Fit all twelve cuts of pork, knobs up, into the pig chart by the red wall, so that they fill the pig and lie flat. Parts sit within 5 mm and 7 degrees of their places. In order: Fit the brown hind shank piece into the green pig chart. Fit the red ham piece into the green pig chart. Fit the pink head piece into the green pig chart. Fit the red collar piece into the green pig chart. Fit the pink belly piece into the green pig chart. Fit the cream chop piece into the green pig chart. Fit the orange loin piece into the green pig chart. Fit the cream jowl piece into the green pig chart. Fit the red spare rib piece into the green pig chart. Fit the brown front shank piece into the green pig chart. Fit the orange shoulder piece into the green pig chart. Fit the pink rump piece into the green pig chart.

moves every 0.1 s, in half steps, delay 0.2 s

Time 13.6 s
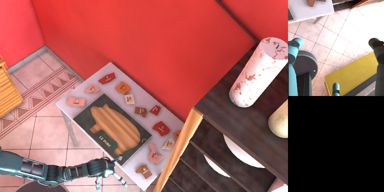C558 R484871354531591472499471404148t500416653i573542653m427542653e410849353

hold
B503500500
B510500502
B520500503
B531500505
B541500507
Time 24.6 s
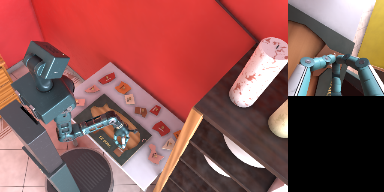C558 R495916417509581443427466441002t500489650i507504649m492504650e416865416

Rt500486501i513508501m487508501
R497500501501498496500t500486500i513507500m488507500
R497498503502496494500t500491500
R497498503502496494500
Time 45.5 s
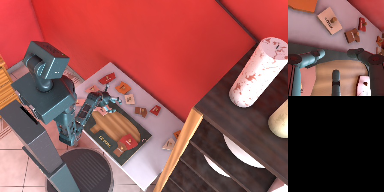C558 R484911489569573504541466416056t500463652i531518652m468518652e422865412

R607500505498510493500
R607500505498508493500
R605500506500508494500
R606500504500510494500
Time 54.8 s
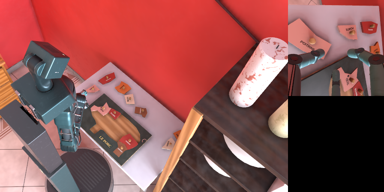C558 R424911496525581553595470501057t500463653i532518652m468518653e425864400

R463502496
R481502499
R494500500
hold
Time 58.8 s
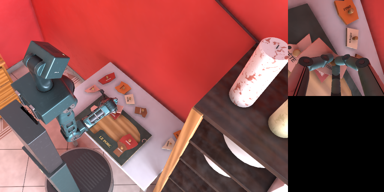C558 R480910485538582543592472473008t500485652i505503647m487508652e422866417

R503500396500526500500m512492493
R500502393498526499500i498500499m512492493
R497504400498526499500m512491493
R495506412498524499500m511491493
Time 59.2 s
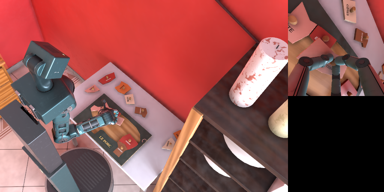C558 R482910463545582536586472457008t500485652i505503647m487508652e410864414

R496512432498518499500i498500499m511491493
R495522451498512499500i498500499m511491493
R498526471498508499500i498500499m511491493
R499522485i498500499m511491493
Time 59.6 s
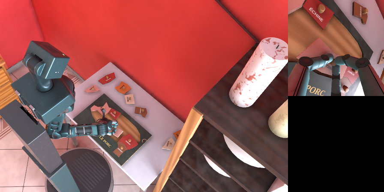C558 R481912446550582528578472444008t500485652i505503647m487508652e400862419

R500514496t499510495i498500499m511491494
Rt499510495m511491494
R500500500t499510495m511491494
Rt499510495i499500499m511491493
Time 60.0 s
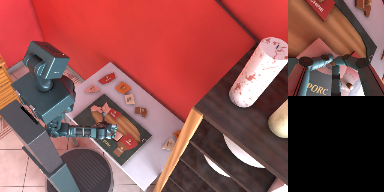C558 R481916443551582527577471442008t500485652i505503647m487508652e399862421

R500500500t499510495i499500500m511491493
R502504501503500499500t499510495i499500500m511491493
R503508499t499510495i499500500m511491493
R501510498503500499500t499510495m511490493
R500512500t499510495m511490493
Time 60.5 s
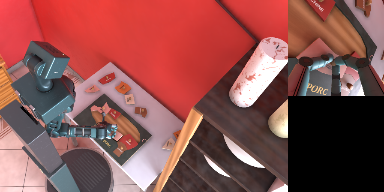C558 R481916443551582527577471442008t500485652i505503647m486508652e399862422

R500512496t499510495m511490493
R501508492t499510495i499500500m511490493
R500506494t499510495i499500500m512490493
R501506498t499510495i499500500m512490493
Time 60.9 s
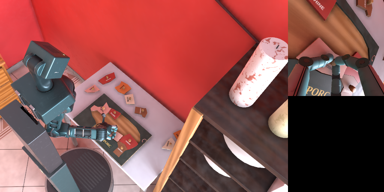C558 R481919443551581528576472442008t500485652i505503647m486508652e399862422

Rt499510495i499500500m511490493
R500502500t499511495i499500500m511490493
Rt499511495i499500500m511490493
Rt499511495i499501500m511490493
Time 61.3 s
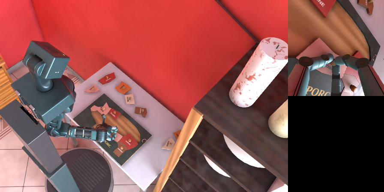C558 R481920442551581528576472442008t500485652i505503647m487508652e399862423

Rt499508496i499500500m509492495
Rt500503499m503497499
R500498500t500499500i501500500m499500500
R500496500t500499500i501501500m499501500
R500494500t500498499i502501500m499501499
R502486501t500498499i503502500m498501499
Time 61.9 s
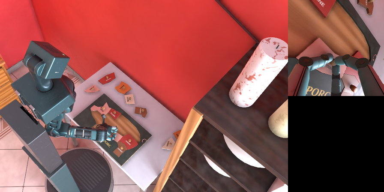C558 R481920442551581528576472442009t500484653i505503647m486508653e399862423

R503474503t500494500i507504502m496503500
R510466514501502498500t500489500i514508503m491505500
R518466531501506498500t500485500i520511504m487508500
R531476553500512500500t500486500i519511503m487507500
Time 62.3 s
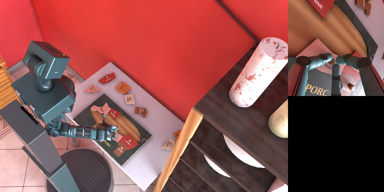C558 R481918442551581528576472442014t500481652i507504647m484509652e399862423

R541486571498516499500i513508502
R548494587499520497500i507504501
R546498597501522496500
R542500604501524496500
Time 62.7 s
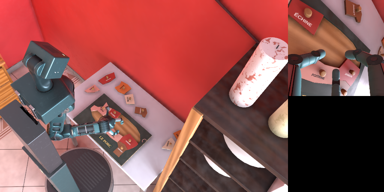C558 R486912450554581524572471437050t500465652i527515651m471517652e404863416

R535500605501528496500
R525500608501530496500i501501500
R518502610501532496500
R510502613501532496500
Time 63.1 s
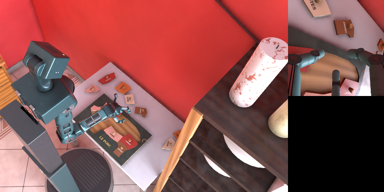C558 R497911473559580512557469424057t500463652i531518652m468518652e419865415

R502502612501534496500
R496502599501532496500
R494502583503528497500
R494502560503520499500
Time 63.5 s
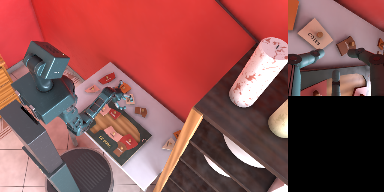C558 R499911497563578497536467413057t500463652i532519652m468518652e432865429

R496500537500512500500
R498500516
hold
R501500498
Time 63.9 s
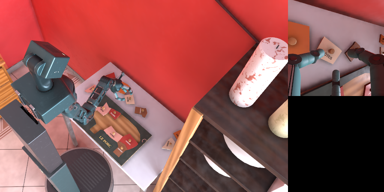C558 R498912511563577487521467408057t500463652i532519652m468518652e437862442

hold
R504502500t500502500i498499500m502499500
R519518496t500508500i494496500m507496500
R533534493t500511500i490494500m510494500
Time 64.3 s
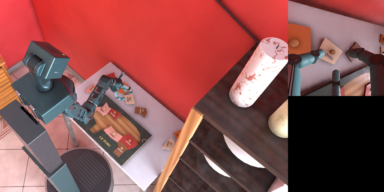C558 R498912511563577487521467408057t500463652i532519652m468518652e437862443

R535538492t500511500i491495500m510494500
R530534494t500511500i490494500m510494500
R517528496t500511500i490494500m510494500
R504518500503500499500t500505500i495497500m501499500
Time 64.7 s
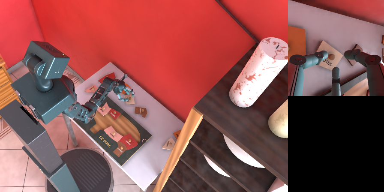C558 R503916510563577487521467408041t500471652i525515652m475514652e439861444

R500510500t500504499i495497498m506497498
R500506500t500502500i499499500m502499500
Rt500501500i499499500m502499500
Rt500504498i495497498m505497497
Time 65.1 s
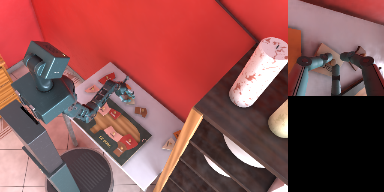C558 R506922510563577488521468408021t500482652i516509652m483510652e440861444

Rt500508496i489494495m511494494
Rt500506497i493496496m508495495
R498496499t500506497i495497497m508495496
R499478497500498500500t500507497i498499499
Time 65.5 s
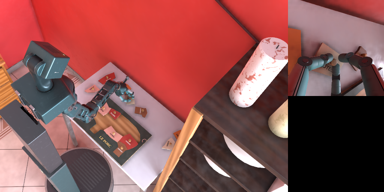C558 R506922510563577488521468408015t500484652i513507651m486508652e440861444

R498460493500496500500
R496452483500492500500
R492456471500488500500m509495496
R489466457500482500500t500507497i499499499
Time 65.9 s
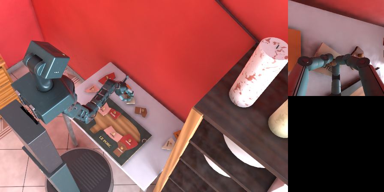C558 R506918509563577489522468408009t500484651i506504647m486508651e439862443

R485480443498476499500t500508497i497498499m511494495
R485492434498470499500t500509496i496498498m511493494
R482498429500468500500
R481500426500466500500i498499499
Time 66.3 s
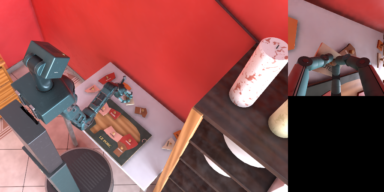C558 R504911502564577496532469411009t500484651i506504647m486508651e434864433

R481500426500466500500
R483502427498466499500
R482502429498468499500
R484502436500470500500
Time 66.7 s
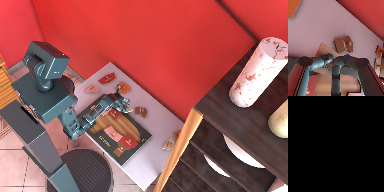C558 R499910486563577514555469423008t500484652i505503647m486508651e425866419

R487504446500474500500
R490512460500480500500
R492522471498486499500
R496526483498492499500m511492494
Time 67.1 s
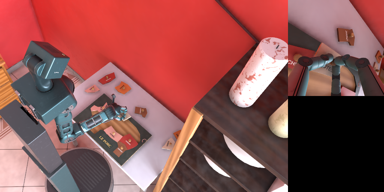C558 R495911472558577528571469437008t500484652i505503647m486508651e416865415

R498524493m511492494
R500514496m511492494
R501504498i499499499m511492493
R500500500m511492493
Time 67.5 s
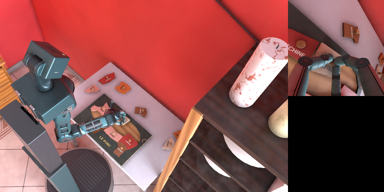C558 R494916468556576532575468442008t500484652i505503647m487508652e414865415

Rm510492493
R500500500m510492494
R501504498503498499500i499499500m510492494
R501508498m510492494
